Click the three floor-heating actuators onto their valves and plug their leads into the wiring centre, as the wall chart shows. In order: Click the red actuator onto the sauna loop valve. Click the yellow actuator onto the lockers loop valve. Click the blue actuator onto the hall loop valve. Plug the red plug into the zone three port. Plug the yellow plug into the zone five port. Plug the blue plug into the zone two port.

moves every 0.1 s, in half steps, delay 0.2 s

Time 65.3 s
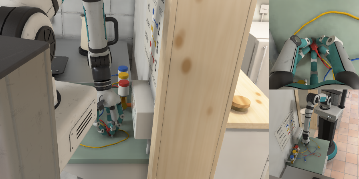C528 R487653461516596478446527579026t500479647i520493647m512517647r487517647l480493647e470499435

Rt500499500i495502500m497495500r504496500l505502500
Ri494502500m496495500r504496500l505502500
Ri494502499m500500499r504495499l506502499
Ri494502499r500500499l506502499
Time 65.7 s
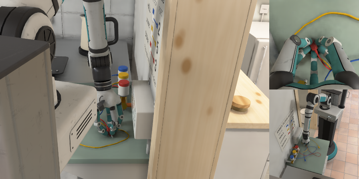C528 R487654461515596478446527579022t500478646i516495647m510514647r490514647l484495647e470499435

Ri496501499
Rt500505498i491503495m494492496r506492495l508502496
Rt500517491i475508482m484478484r516477483l523507483
Rt500527482i463511467m477468469r524467468l536511467
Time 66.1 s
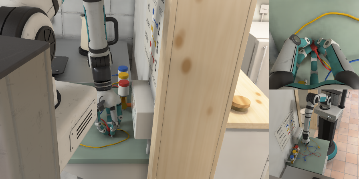C528 R487654460515596478446527579021t500479646i514496647m511514646r490514647l487496647e470499435

Rt500530479i460512461m476467464r524466463l538512462
R500498500i461511463m479470466l537511464
R501488498r521469465
R501472498m480471467
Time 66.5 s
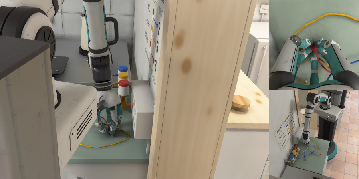C528 R487653460516596477446527579010t500482644i512498645m506509644r495509644l489497645e470499435

R501458498
R501454498t500526481m480474470r520472468l537509465
R501458498
R501470496
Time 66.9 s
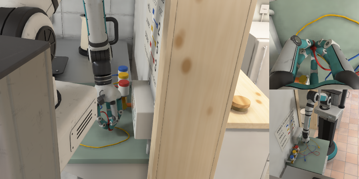C528 R487646460515596478445527579007t500483644i512499645m506507642r495506643l489498644e470493431

hold
hold
hold
hold
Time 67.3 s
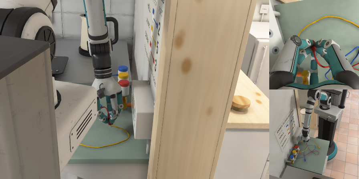C528 R487642460515596478445527579007t500483644i512499645m505507642r495506643l489498645e469490429

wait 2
R503480499499498497500
R503464497496492492500
R502458494491484484500
R500460494484478475500
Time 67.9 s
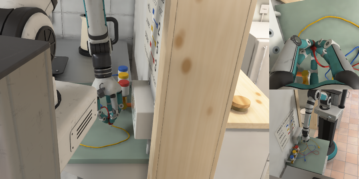C528 R488639460517596478445528578007t500483644i512499645m505507642r495506643l489498645e468488428

R498472495476470466500
R495486496473464458500
R494498494473460452500
R495502492474458448500
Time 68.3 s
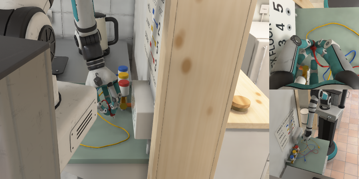C528 R488632459542586471439550561007t500483644i512499645m505507642r495506643l489498645e458490430

R495504492477458447500
R497506490480458448500
R502506490485460452500
R503506491490462456500
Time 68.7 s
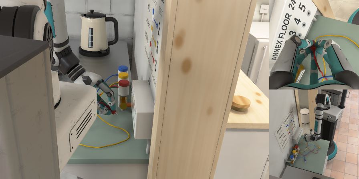C528 R488632458579557476451581531007t500483644i512499645m505507642r495506643l489498645e442503437

R507506492492466463500
R513506492494470470500
R524506494497480480500
R531506496498488489500
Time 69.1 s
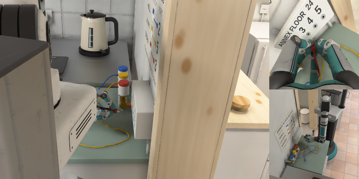C528 R489632458596529497472595514007t500483644i512499645m505507642r495506643l489498645e434516440

R530506498
R524504498
R514502497
hold
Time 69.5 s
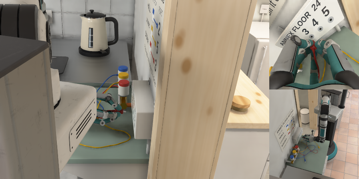C528 R495634458598521504478597510007t500483644i512499645m505507642r495506643l489498645e437519442

R501498498
hold
hold
hold
hold
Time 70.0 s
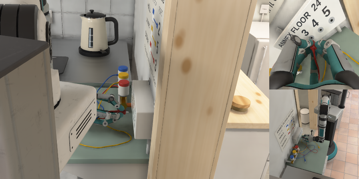C528 R496634458598521504478597510007t500483644i512499645m505507642r495506643l489498645e438519442

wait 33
R503498497
R509498499496498499500
R517500500494498500500
R518500498496498501500
R516498497
R515498499
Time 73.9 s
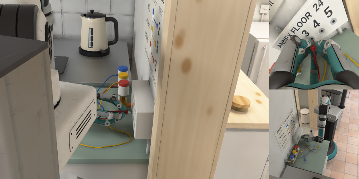C528 R499634458598521505478597507007t500483644i512499645m505507642r495506643l489498645e440520443

R517498500
R520498499
R522498497
R522498497
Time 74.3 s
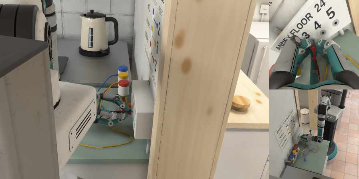C528 R501634459598521505478597507007t500483644i512499645m505507642r495506643l489498644e442519443

R520498499
R511498498
R505498498
R501498498
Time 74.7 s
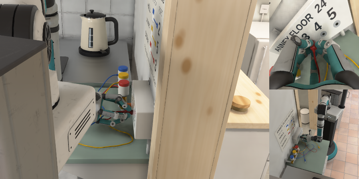C528 R502634459598521505478597507007t500483644i512499645m505507642r495506643l489498644e443520443

R499496497
hold
hold
R499498497
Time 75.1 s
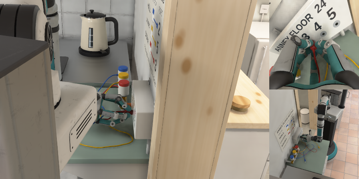C528 R502634459598521505478597507007t500483644i512499645m505507642r495506643l489498644e443520443

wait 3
R501498496i462509464
R503498497t500520488i470507476m485480481r515479479l528507477
Rt500508497i489500493m496496496r504495495l509501493
Rt500499502i505495501m505508504r494508503l494496502
Rt500498502i507495501m507509504r493510503l492495502
